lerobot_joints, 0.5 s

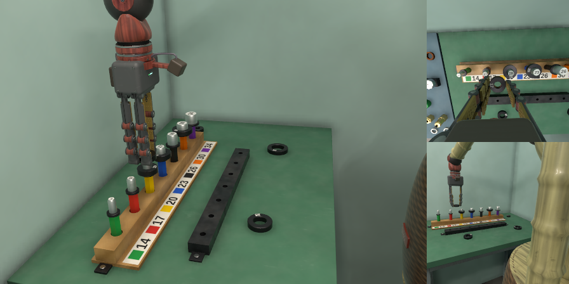R joints -13 35 16 67 0 62 13, 732 156 956, 0 0 -100, 0 -100 0, 39. Torso joints 166. Camera 419 789 1268, 24 -88 -40, -97 -25 -3
{"j1.pos": -12.6, "j2.pos": 34.6, "j3.pos": 15.6, "j4.pos": 67.3, "j5.pos": -0.2, "j6.pos": 62.0, "j7.pos": 12.6, "grip.pos": 30, "t1.pos": 166.4}

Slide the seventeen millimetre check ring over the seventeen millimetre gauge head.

{"j1.pos": -15.2, "j2.pos": 39.2, "j3.pos": 14.1, "j4.pos": 62.3, "j5.pos": 0.1, "j6.pos": 63.5, "j7.pos": 15.0, "grip.pos": 25, "t1.pos": 166.5}
